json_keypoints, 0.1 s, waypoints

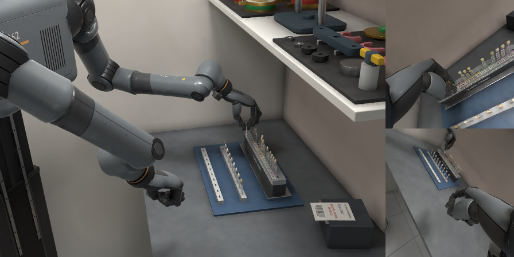R 443 -18 157, 1 0 -100, 46 89 0, 0, tips 36 77 95, 30 110 121, 6 41 65, -13 37 59. L 474 502 150, 6 4 -100, -81 -58 -7, 8, tips 23 -41 123, 24 -54 123, 6 -76 125, -15 -76 121. Base. Camera 891 -783 804, -38 81 -44, 91 41 -4
{"right": {"points": [441.8, -18.3, 277.3, 438.2, -27.2, 157.3, 447.3, -9.4, 157.3], "thumb": [35.6, 77.0, 94.8], "index": [29.5, 110.1, 120.9], "middle": [5.6, 40.5, 64.6], "ring": [-13.0, 37.4, 59.4]}, "left": {"points": [467.1, 497.5, 269.4, 463.0, 494.3, 148.7, 485.6, 510.3, 150.7], "thumb": [23.2, -40.7, 122.8], "index": [24.1, -54.1, 123.3], "middle": [5.6, -75.8, 124.8], "ring": [-15.2, -76.1, 121.1]}, "base": [0.0, 0.0, 0.000]}

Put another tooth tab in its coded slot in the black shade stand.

{"right": {"points": [442.1, -17.9, 277.6, 438.4, -26.9, 157.5, 447.6, -9.1, 157.6], "index": [29.4, 110.1, 120.9], "middle": [5.6, 40.3, 65.0], "ring": [-12.8, 37.3, 59.4]}, "left": {"points": [499.8, 505.3, 269.8, 499.5, 504.2, 149.4, 515.7, 515.9, 150.9], "thumb": [25.0, -56.8, 116.2], "index": [23.1, -40.6, 117.2], "middle": [5.6, -75.4, 124.8], "ring": [-15.7, -76.1, 121.1]}, "base": [0.2, 0.0, 0.001]}
